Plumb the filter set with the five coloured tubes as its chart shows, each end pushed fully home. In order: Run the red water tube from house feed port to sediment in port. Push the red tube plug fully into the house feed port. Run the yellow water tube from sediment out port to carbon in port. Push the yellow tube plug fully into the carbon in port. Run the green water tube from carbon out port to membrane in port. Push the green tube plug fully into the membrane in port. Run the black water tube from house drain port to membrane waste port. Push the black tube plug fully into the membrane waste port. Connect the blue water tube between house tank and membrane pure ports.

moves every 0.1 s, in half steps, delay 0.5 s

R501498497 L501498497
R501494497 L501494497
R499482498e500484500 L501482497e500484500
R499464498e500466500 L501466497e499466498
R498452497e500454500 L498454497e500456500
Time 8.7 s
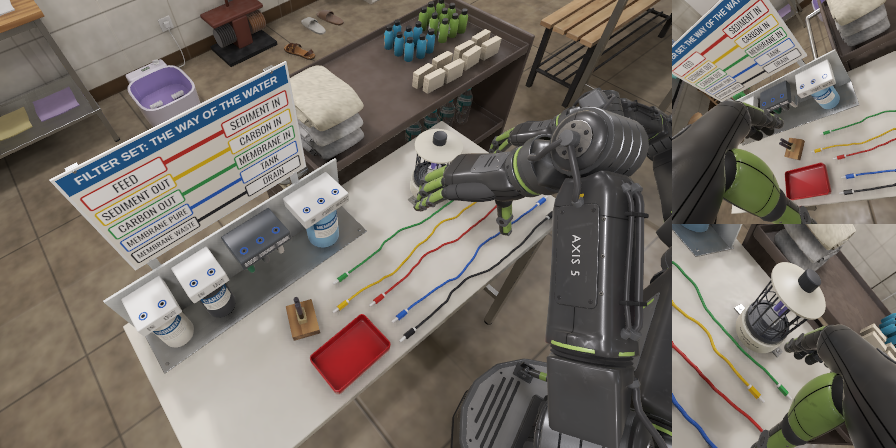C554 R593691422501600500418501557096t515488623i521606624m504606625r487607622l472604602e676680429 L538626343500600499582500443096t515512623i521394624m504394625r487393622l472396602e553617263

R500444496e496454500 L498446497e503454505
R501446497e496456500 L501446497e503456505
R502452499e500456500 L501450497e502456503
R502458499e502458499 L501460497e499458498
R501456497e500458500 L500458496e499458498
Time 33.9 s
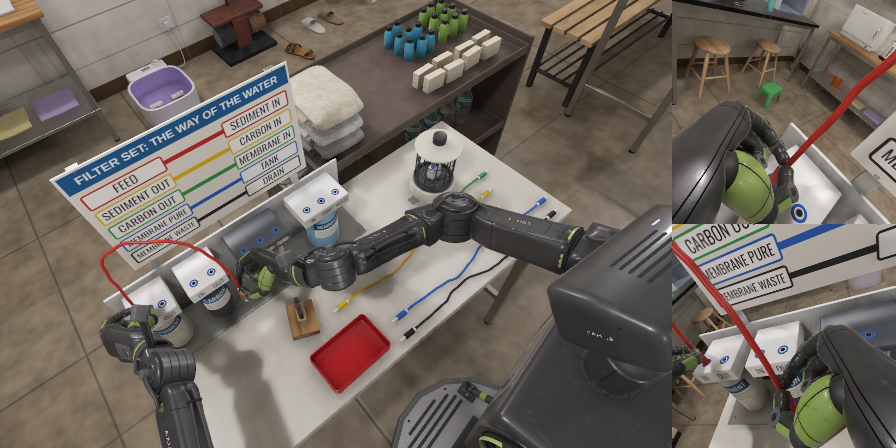C554 R437687344425552460453500588000t517535607i519550608m507546562r490543556l478542551e549680379 L388687336482552584598500520000t517464608i519450609m507455562r489456556l478458551e459664234

Lt501504499i499488499m500500507
R503496501 Lt500507501i498487500m499501509
R504488502500504500500 L505494492t500508501i498488500r500500502l500500502
R506480506500508500500 L506500487t500504500i499495501m500500502r500500502l500500502
R505474513500510500500 L506498475t500500499i500499500m500500501
R506472522500512500500 L510496466i500502500m500500501r500500502l500500502
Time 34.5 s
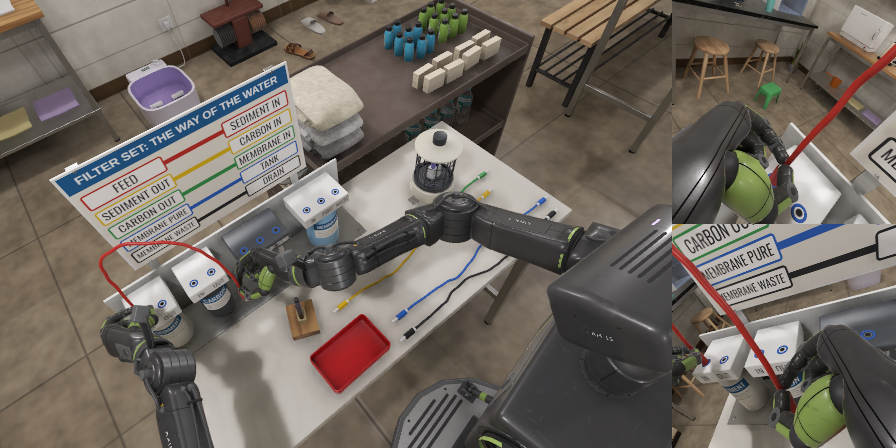C554 R437687344425552460453500588000t517535607i519550608m507546562r490543556l478542551e550680379 L388687336483552584598500520000t517464606i519445607m507456568r490458561l478460555e459664234

R507470531498512501500 L522496454500510500500
R508472540499514503500 L532498453500520500500l501500501
R504474546501514502500e501480509 L538498458497530499500r500501501
R502474550500514500500 L543498470497538499500l501501501
R499480552500516500500 L544498480500542500500
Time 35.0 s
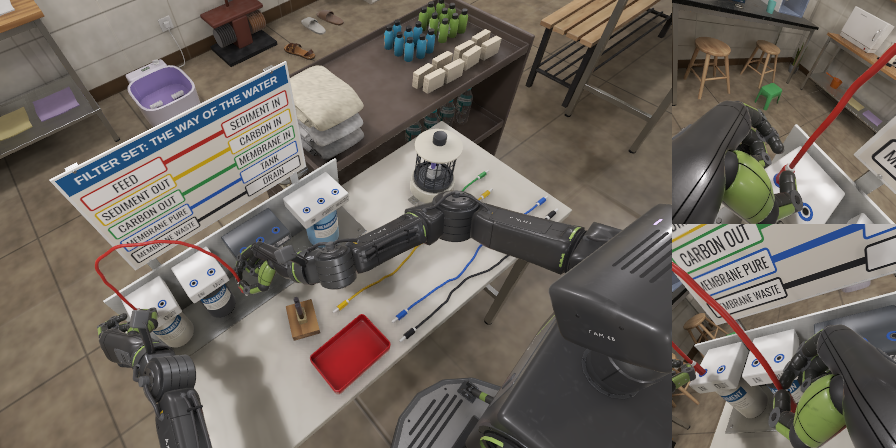C554 R438682347422553466460500592000t517535607i519550608m507546562r490543556l478542551e549678379 L389686331482552584598500520009t517470607i518435608m506457574r490458564l478460558e460663230

R495484550500516500500 L546498491500542500500r500501501e511506479
R492490545500516500500 L546496498500542500500e507524491
R490496541500520500500 L548498506500544500500
R490504534501520502500e486480488 L546496514501546502500
R491514524501516502500e491476493 L542496519501548502500
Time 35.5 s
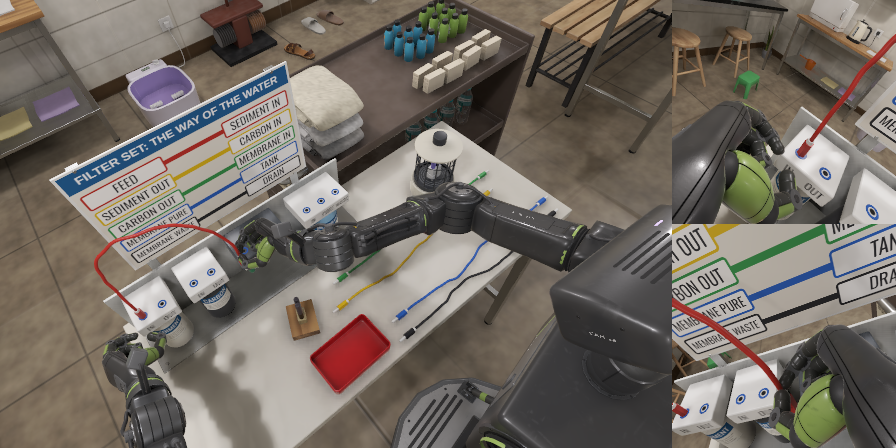C554 R438676360418552476472500596000t517535607i519550608m507546562r490543556l478542551e549674381 L399686322507552585600500492008t517470606i518436608m506457574r490459565l479461560e465660217

R495518515e493480497 L531496521500548500500
R500516507500504500500e500488500 L521496523500548500500
R504512502e500494500 L511496519501538502500
R504506500 L506496510
L504496502498504501500
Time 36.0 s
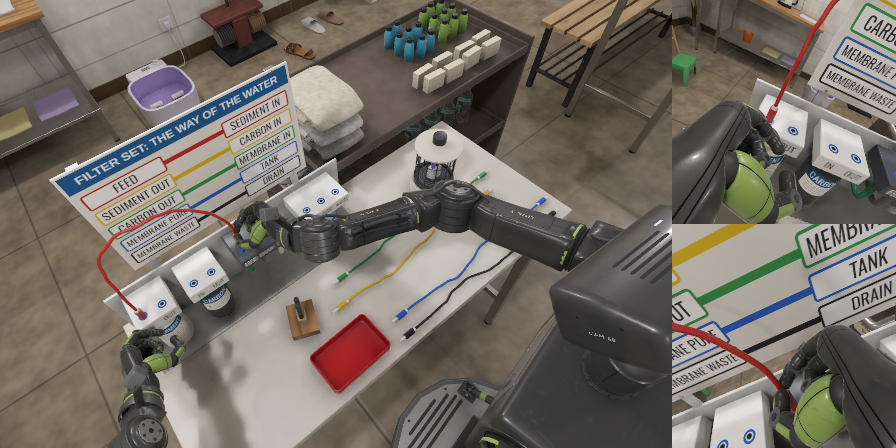C554 R434677370415552490488500599000t517535607i519550608m507546562r490543556l478542551e547669380 L412686323539552576589500454008t517470606i518436608m506457574r490460566l479461560e465666218

hold
L504496500500500500500
hold
L503498501
R501502502
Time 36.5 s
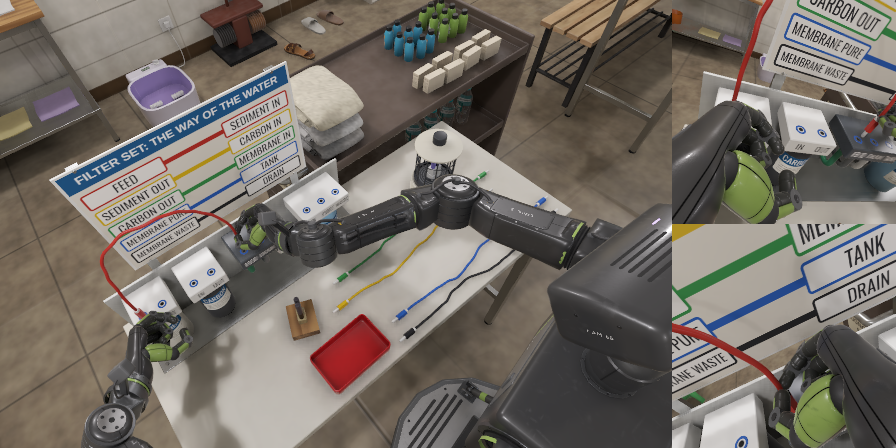C554 R434680371415552491490500599000t517535607i519550608m507546562r490543556l478542551e547668380 L415686326557552563574500433008t517470606i518436608m506457574r490460566l479461560e461669229

R500508504e496494498
R500510504e497490499
R502508503e497490499
R503508501e499496498
R504506500
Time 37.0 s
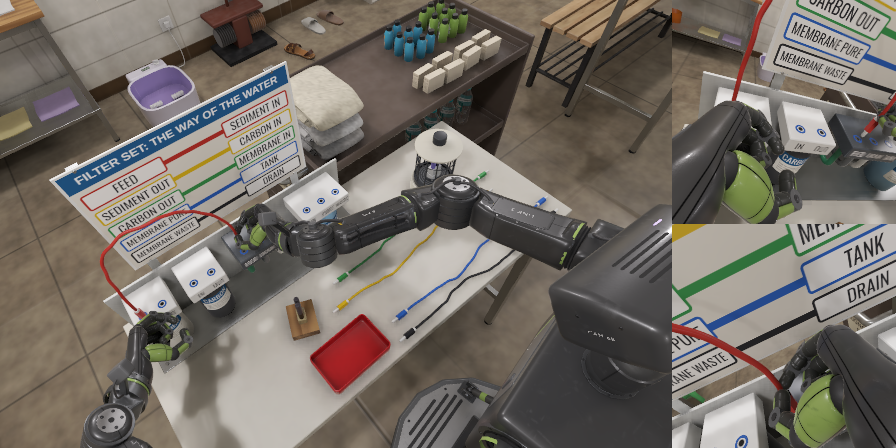C554 R433680371415552491490500599000t517535607i519550608m507546562r490543556l478542551e547668380 L415686326557552563574500433008t517470606i518436608m506457574r490460566l479461560e461669229

R504504500
hold
Rt502514493
hold
hold
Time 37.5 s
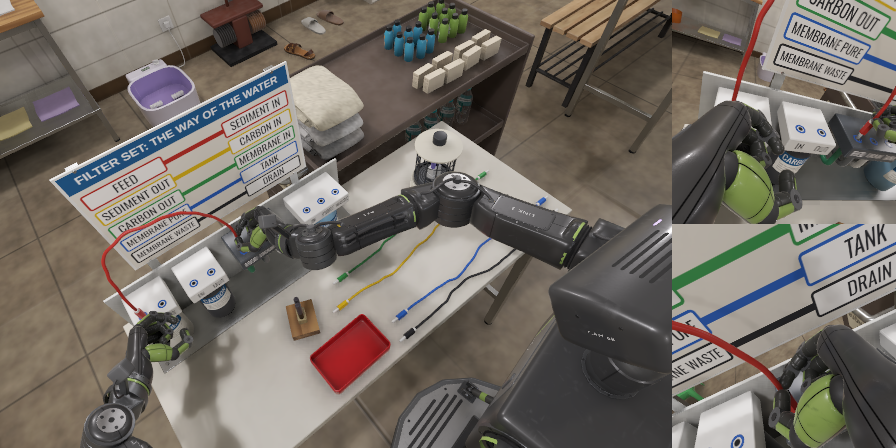C554 R433683372415552491490500599000t517535607i519550608m507546562r490543556l478542551e547667380 L415685326557552563574500433008t517470606i518436608m506457574r490460566l479461560e461668229

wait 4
R505506497
R507514496
R506522499
R504530500t502516491i503485489
R503536501t502518489i504483487
R502544503t502521488i504482486
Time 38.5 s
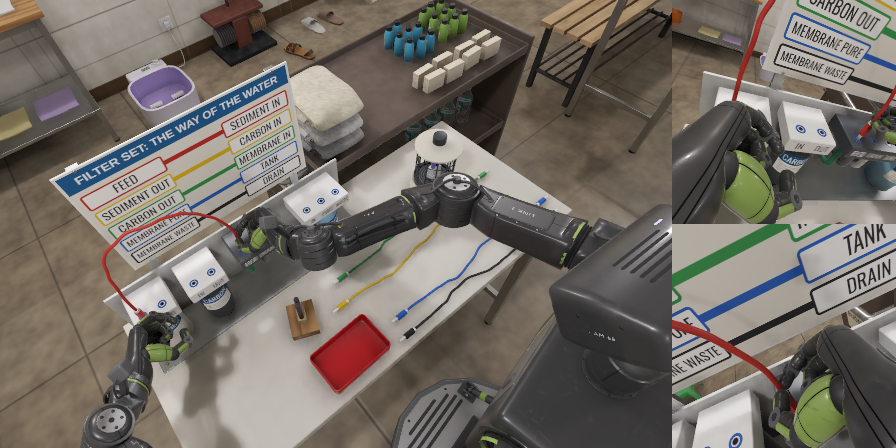C554 R433684371415552491490500599000t517535607i519550608m507546562r490543556l478542551e547667380 L415686326557552563574500433008t517470606i518436608m506457574r490460566l479461560e461669229

R502548503t503523486i505480484
R502550503t503524485i505479482
Rt503525484i505478481
R502546503i505478482
R502532503e499504498
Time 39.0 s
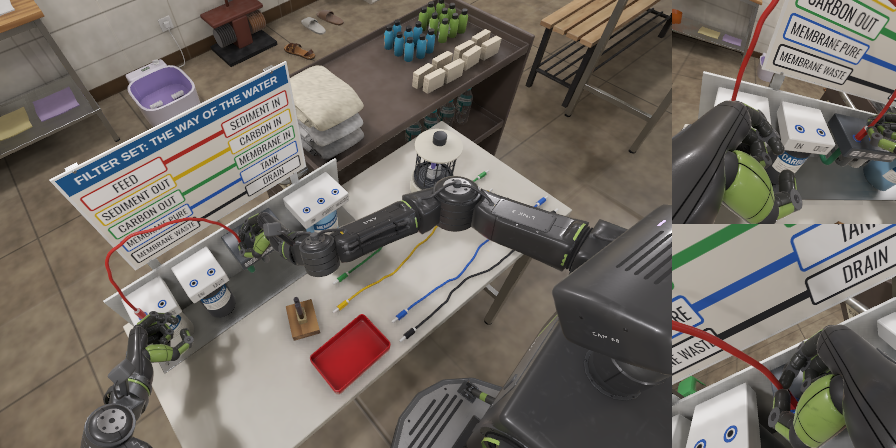C554 R434688371414550491489499599000t518535606i520550607m507546562r490543556l478542551e547670380 L415685326557552563574500433008t517470606i518436608m506457574r490460566l479461560e461669229

R502514503e497494499
R502496503
R502484503
R503484501
Rt503524484i505479482
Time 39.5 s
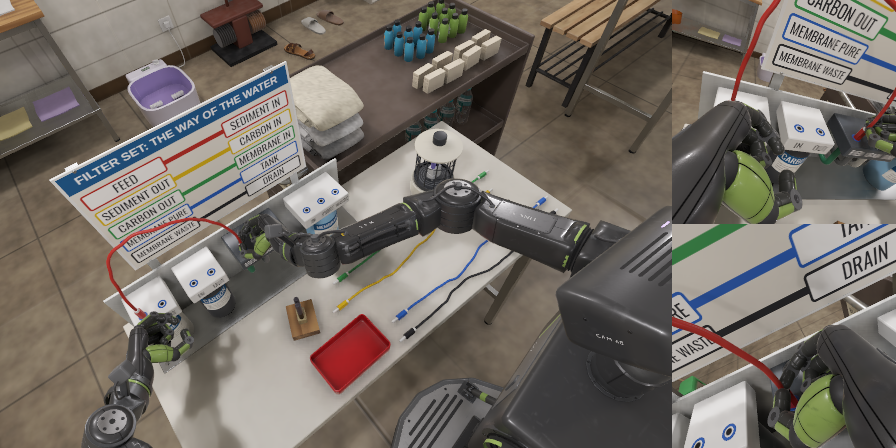C554 R434688371414551491489499599000t518535606i520550607m507546562r490543556l478542551e547670380 L415685326557552563574500433008t517470606i518436608m506457574r490460566l479461560e461669229

Rt503520487i504482485
R504490500t503522485i505480483
Rt504525483i506478481
Rt504526482i506477480
Ri506477479
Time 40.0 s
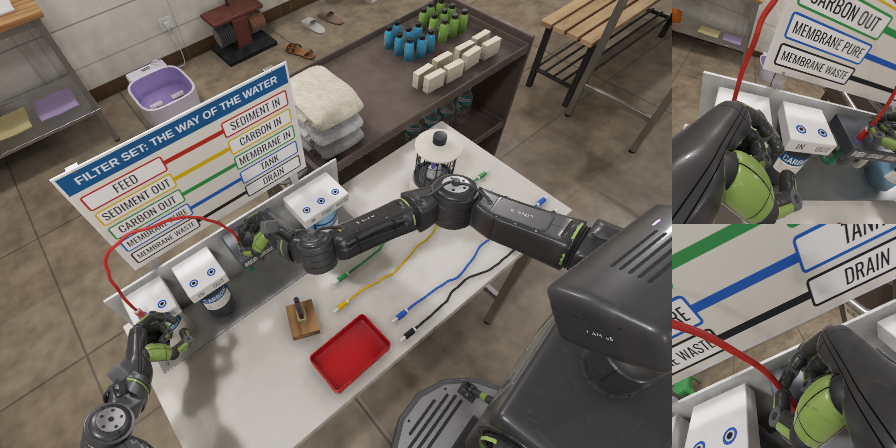C554 R434686371415552491490500599000t517536607i519550608m507546562r490543556l478542551e547668380 L414686326557552563574500433008t517470606i518436608m506457574r490460566l479461560e461669229

hold
R504494500t504525482i506478480 L509496499498500504500
R504498500t502517489i503487488m500498503r500499502l501498502 L521496499493500509500
R504500500t501503497i500503496m500496506r500498506l501498506 L534496498487502513500
Rt500495499i498512499m499500507l501497506 L543496502484502516500
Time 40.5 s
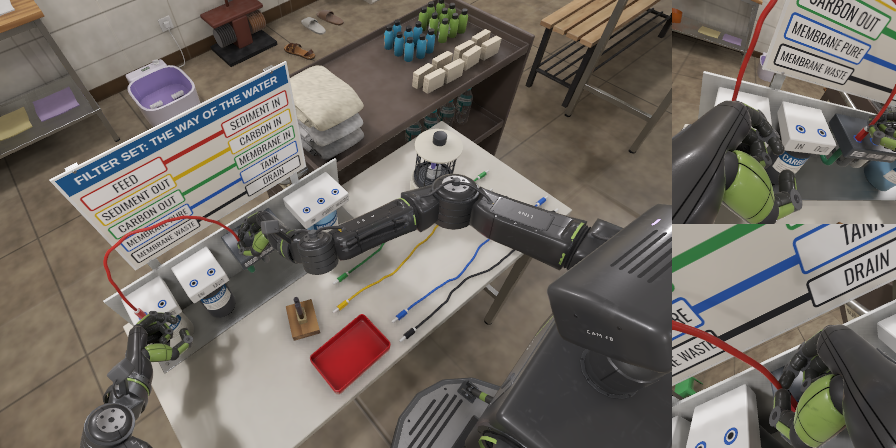C554 R434686371415552491490500599000t517536607i519550609m507546562r490543556l478542551e547668381 L415686326557552563574500433008t517470606i518436608m506457574r490460566l479461560e461669229

R505496501t500494500i498513500m500500506l500499506 L548496506484502516500
R511494503t501493501i499510501r500500502 L553500510483502518500
R517498501t500497500i499503500m500500502r500500502l500500502 L553500515483502518500
R527498502m500500503r500500502l500500501 L555502518483502518500
R542494500t500501500i500499500r500500502 L559502521483502518500
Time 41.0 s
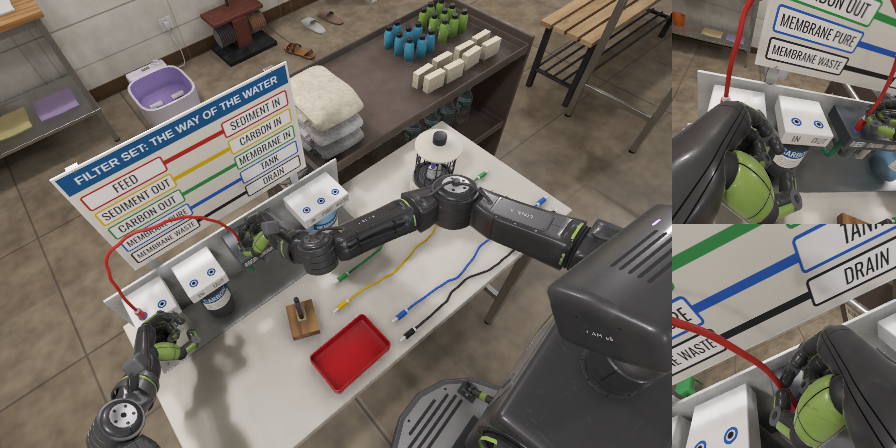C554 R434686371415552491489499599000t517535606i519555607m507543568r490542561l479540556e547669381 L420686326553562558573501432008t517470606i518436608m506457574r490460566l479461560e462666225

R561488493t500501500e530500534 L561502524484502519500
R580484489501498497500r500499501e539494542 L563506527484502516500
R601482493503496489500r500499501e551486551 L564508529484502516500
R619482501507494480500e562476556 L565508531483502518500
R628484512511492472500e573470559 L563508532483502518500
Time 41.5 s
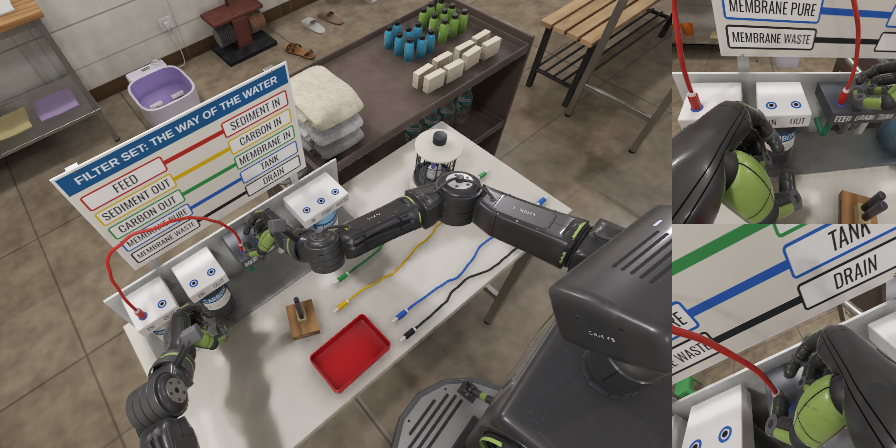C554 R439685371415552491490500599009t517530606i518564608m507543573r490541564l478539559e551669385 L434687330543578546572502431008t517470606i518436608m506457574r490460566l479461560e463662222

R632488521514490468500r500500501e576468552 L563510532484502516500e484486540
R630492529514490468500e588468552 L562510533486500515500
R629494537512490469500e596472547 L562510533486500515500
R628498542512490469500e601474540 L562512533483502515500
R626500546512490469500e612478535 L561512536484502516500
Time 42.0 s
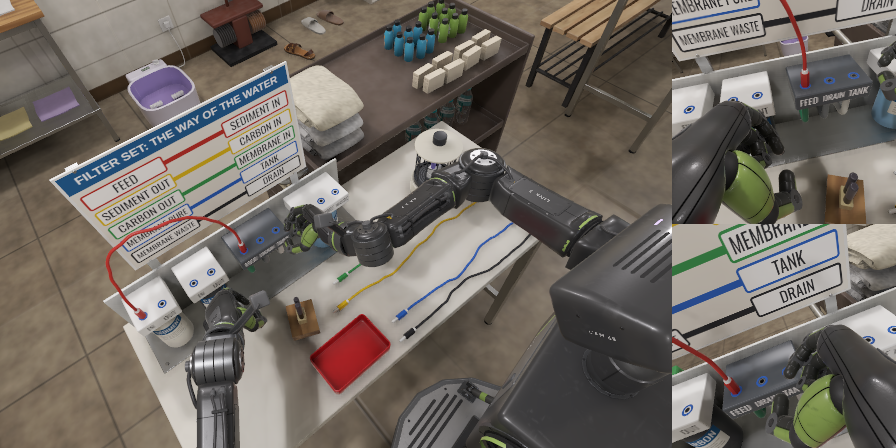C554 R467682371422562491486496599008t517531607i518564608m507543574r490540565l478539559e566665399 L449690337530590533570503429008t517470606i518436608m506457574r490460566l479461560e461659228

R624506551510490470500e620482526 L561516536484502516500
R624506554509492472500 L558514535486502515500
R622508555511492472500 L558516535483502515500
R620512556511492472500 L558516535484502516500
R618512560511492472500 L558518535484502516500
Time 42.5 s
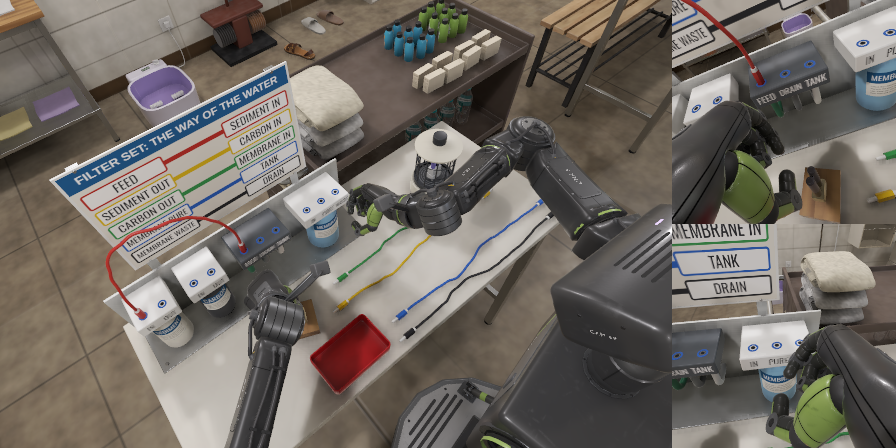C554 R501681382442582494475490596008t517531607i518564608m507543574r490540566l478539559e592658410 L465694345516597519569503428008t517470606i518436608m506457574r490460566l479461560e458656243

R616514561510492473500 L558518535484500516500
R613518560510492473500 L557520536484500516500
R613520560511492472500 L554520535484502516500
R612520561512490474500 L552522532483502518500e536488588
R610524562511490472500 L549522531483502518500
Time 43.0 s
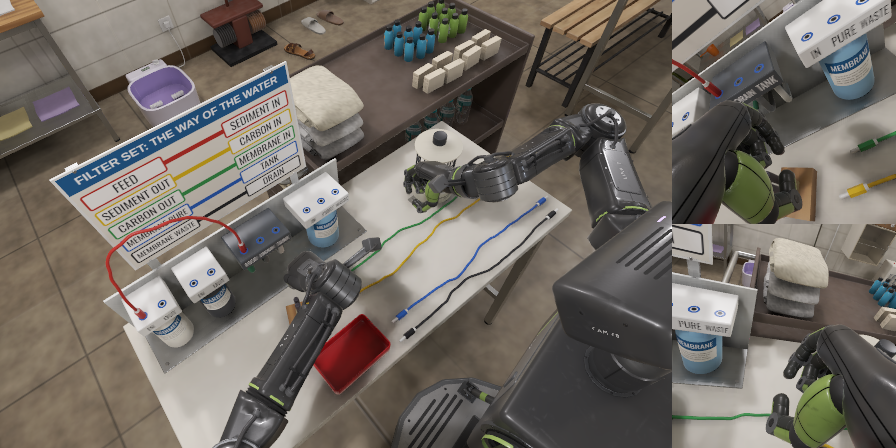C554 R534685397465594499465488593008t517531607i518564608m507543574r490540566l478539559e627656411 L479699354502600505568502426008t517470606i518436608m506457574r490460566l479461560e458654265

R609528565513492471500 L547522528483502518500
R605530565513492471500e571500439 L542522526484502516500
R605534565514490468500e558502442 L539524526484502516500
R602538565514490466500e546500449 L535526523484502516500
R599546564515488463500e535494458 L530524519484502519500
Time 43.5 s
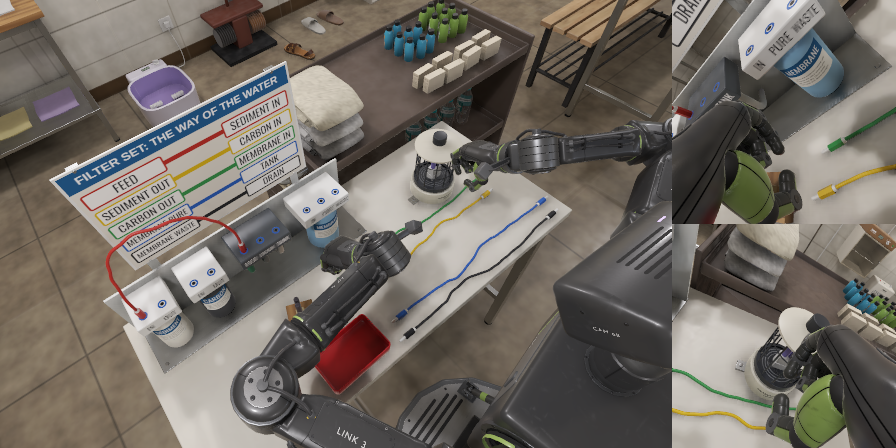C554 R565691415488599506455489588008t517531607i518564608m507543574r490540566l478539559e659657396 L493706363486598489567501425008t517470606i518436608m506457574r490460566l479461560e467652290

R592556559517488462500e524492469 L526524517485502518500e548524548
R577562550517488459500e512494486 L522526513486502515500e542538542
R560564538517488462500e502498499 L517528509488500512500e535542530
R536558525512492477500e498496504 L509524504494500506500e523538519
R519546512505496490500 L505518501e508526505
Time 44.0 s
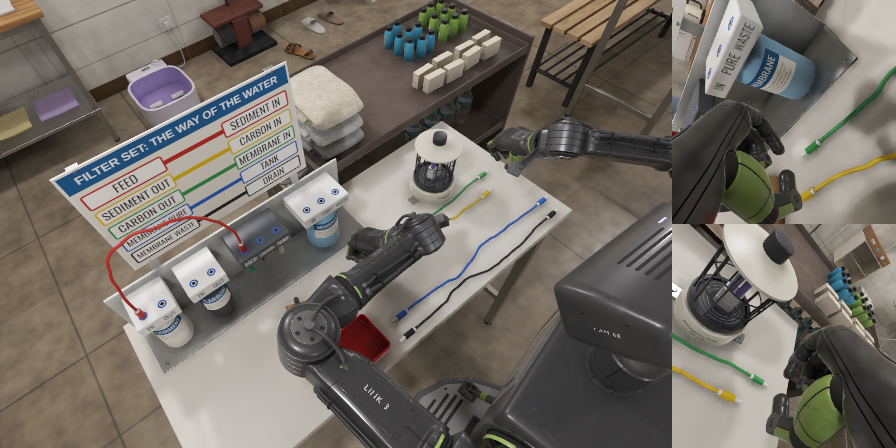C554 R594702434517597519444494582008t517531607i518564608m507543574r490540566l478539559e673656381 L502712370470592474565500424008t517470606i518436608m506457574r490460566l479461560e481652308

R505524501 Le503516501
R501504497 L499500498
hold
hold
hold
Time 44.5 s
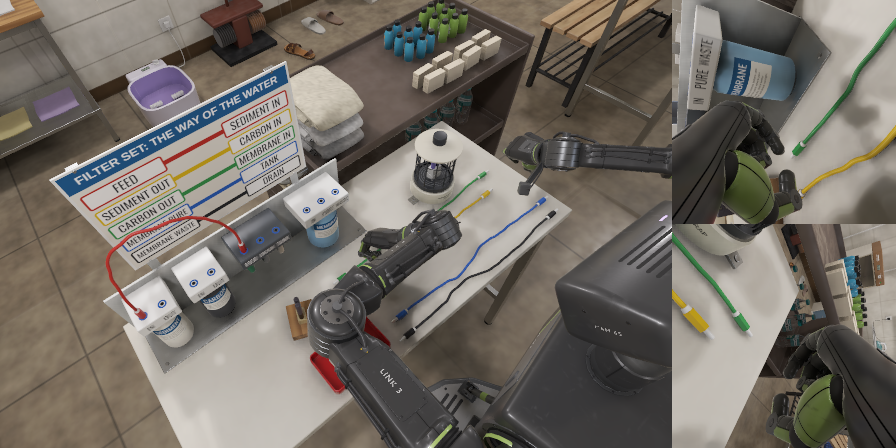C554 R609718444539587531436501577008t517531607i518564608m507543574r490540566l478539559e674656380 L506719373462586467565500424008t517470606i518436608m506457574r490460566l479461560e488662314

hold
R498494497 L500498496
R496494498 L497498495
R496496498
hold
hold
